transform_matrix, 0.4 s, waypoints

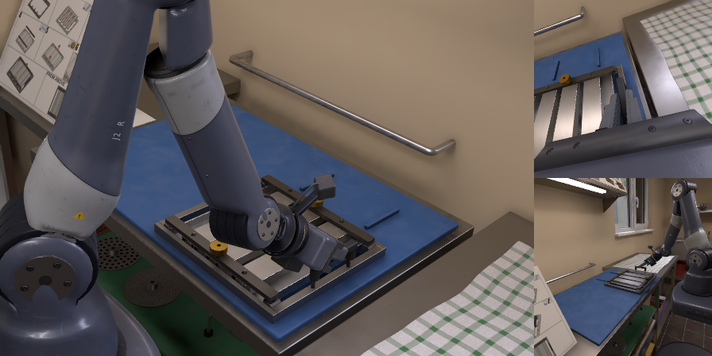R 448 -111 87, 81 0 -59, 0 -100 1, 13. Base. Camera -200 -623 694, 60 61 -51, 73 -68 5
matrix: 0.589 0.003 0.808 0.448 0.010 -1.000 -0.004 -0.111 0.808 0.011 -0.589 0.087; gripper: 0.013
base: 0.000 0.000 0.000

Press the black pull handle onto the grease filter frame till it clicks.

matrix: 0.618 0.003 0.787 0.450 0.009 -1.000 -0.003 -0.111 0.787 0.009 -0.618 0.088; gripper: 0.000
